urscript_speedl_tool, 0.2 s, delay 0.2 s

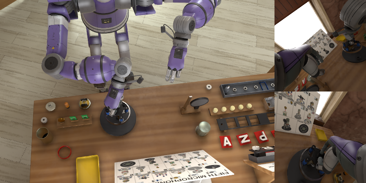R -68 1027 443, 2 100 -3, -47 -1 -88, 4, tips 17 33 106, 18 60 108, 6 45 63, -10 43 56. L 166 904 551, -4 98 -20, 18 20 96, 22, tips 15 -29 124, 24 -66 125, 6 -65 125, -10 -40 66. Base. Camera 1147, 2 89 46, 100 -3 0

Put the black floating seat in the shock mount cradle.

speedl(in_tool([-0.001, -0.001, 0.026, 0.00, 0.00, 0.00]), a=5) # right
rq_move(255) # right
set_thumb([0.000, 0.000, 0.000]) # right
set_index([0.000, 0.000, 0.000]) # right
set_middle([0.000, 0.000, 0.000]) # right
set_ring([0.000, 0.000, 0.000]) # right
speedl(in_tool([0.000, 0.000, 0.000, 0.00, 0.00, 0.00]), a=5) # left
rq_move(196) # left
set_thumb([0.000, 0.000, 0.000]) # left
set_index([0.000, 0.000, 0.000]) # left
set_middle([0.000, 0.000, 0.000]) # left
set_ring([0.000, 0.000, 0.000]) # left
set_base([0.000, 0.000, 0.00])
